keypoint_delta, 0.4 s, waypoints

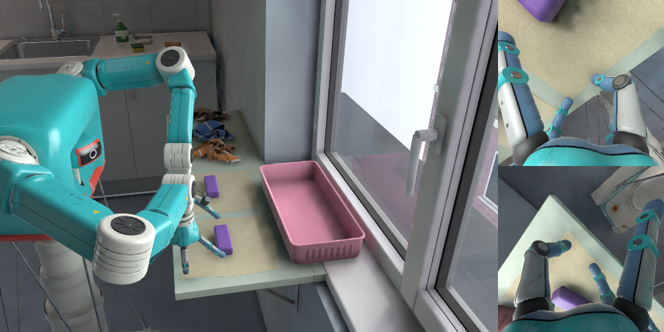R -166 746 895, 0 100 -1, -17 1 98, 42, tips 0 -28 123, 94 0 110, 0 27 123, -94 0 110. L -192 746 1065, -1 100 0, 17 0 -98, 42, tips 0 28 123, 97 0 108, 0 -28 123, -90 0 114. Base. Camera 768, 0 47 88, 100 1 0

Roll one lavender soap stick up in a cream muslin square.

R501510500500499495499499504t500500500i502500498m500500500r498500498 L501510500500499495499499504t500500500i500500500m500500500r495500496 B500500500
